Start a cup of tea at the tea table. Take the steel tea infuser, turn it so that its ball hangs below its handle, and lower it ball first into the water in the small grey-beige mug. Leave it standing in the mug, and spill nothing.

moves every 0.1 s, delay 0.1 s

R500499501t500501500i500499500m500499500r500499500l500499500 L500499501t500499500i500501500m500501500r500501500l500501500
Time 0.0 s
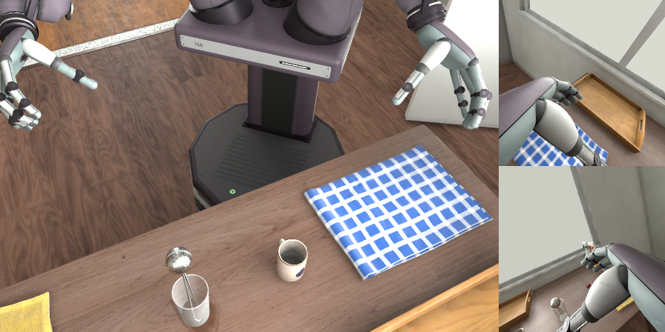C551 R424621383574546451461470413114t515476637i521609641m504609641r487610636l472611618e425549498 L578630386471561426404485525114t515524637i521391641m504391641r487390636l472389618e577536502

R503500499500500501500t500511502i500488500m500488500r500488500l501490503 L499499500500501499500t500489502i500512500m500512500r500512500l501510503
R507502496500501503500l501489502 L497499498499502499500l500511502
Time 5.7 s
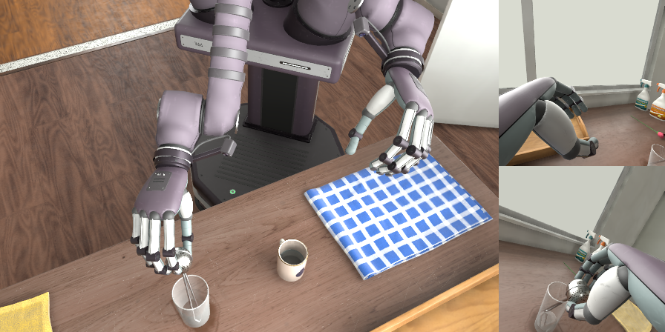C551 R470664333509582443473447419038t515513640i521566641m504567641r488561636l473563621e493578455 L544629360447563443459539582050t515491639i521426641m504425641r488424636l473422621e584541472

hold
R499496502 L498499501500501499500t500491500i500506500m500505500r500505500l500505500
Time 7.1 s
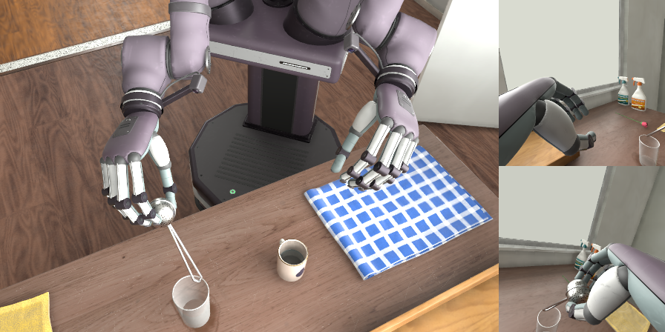C551 R465638341528575440463451421038t515513640i521565641m504566641r488559636l473561621e471557467 L534631353444567451484549586031t515481640i521435640m504435641r488434636l473431621e585544463

R506497508495496477500t500514498i500492498m501494498e463503500 L485502490496510494500
R509500507495497477500e470507496 L485503490496510494500
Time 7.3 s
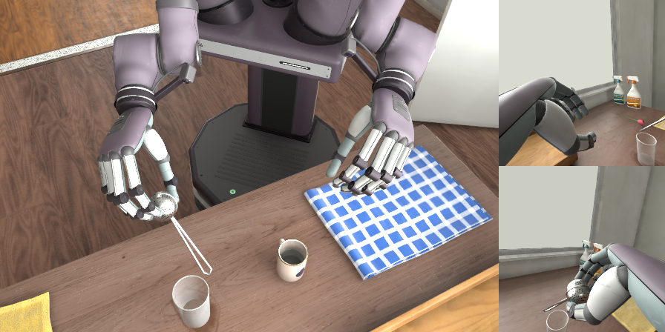C551 R466637343539569439459454421038t515513639i521565641m504566641r488559636l473561621e462556468 L532631351444568453490551586032t515481640i521434640m504435641r488434636l473431621e585545461

R512505507496497477500e474511493 L485503490496510494500
R514507505495497477500e475514490 L486503490496510494500
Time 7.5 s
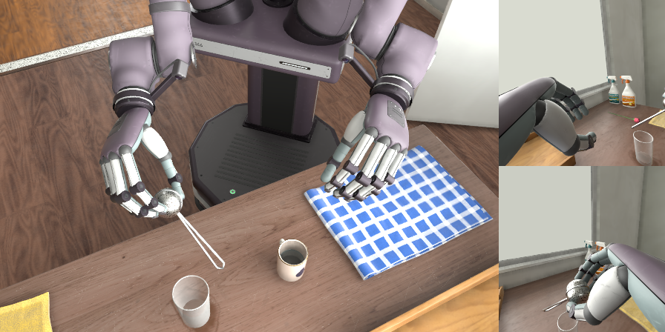C551 R468636344549561438454458422038t515513639i521565641m504566641r488559636l473561621e457557468 L529632349444569455497553585032t515481640i521434640m504435641r488434636l473431621e585546458

R515510504495496477500e479518487 L486504491496509495500
R517512504495496477500e482521484 L486505491497509495500
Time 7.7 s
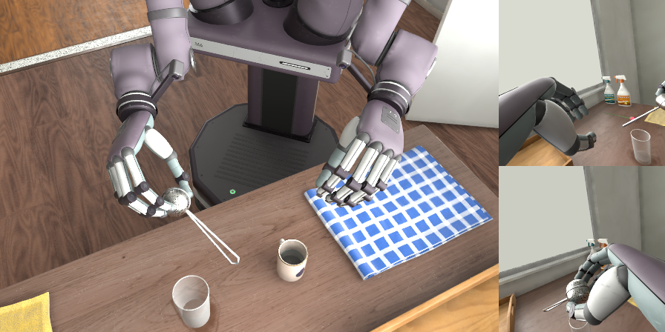C551 R471637344558552438450462422038t515513639i521565641m504566641r488559636l473561621e453558467 L527633347444570457505555583032t515481640i521434640m504435641r488434636l473431621e585548455

R520514503496496477500 L486506491497510494500
R523515503496497477500 L486506491497510494500
